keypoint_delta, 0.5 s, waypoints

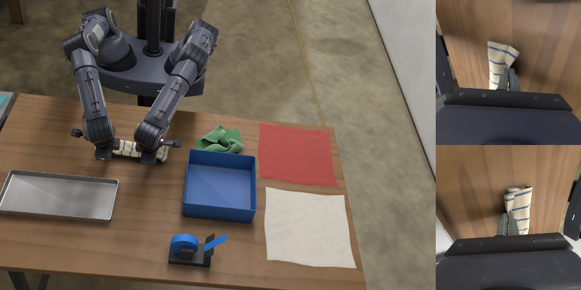R -226 1211 1066, 1 90 44, 3 -44 90, 2. L -83 1211 1063, 1 90 44, -3 44 -90, 2. Base. Camera 1248, 9 73 68, 99 -12 0

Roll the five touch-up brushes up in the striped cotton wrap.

R500502499499507485500493514 L499501498501506487501492516 B500500500
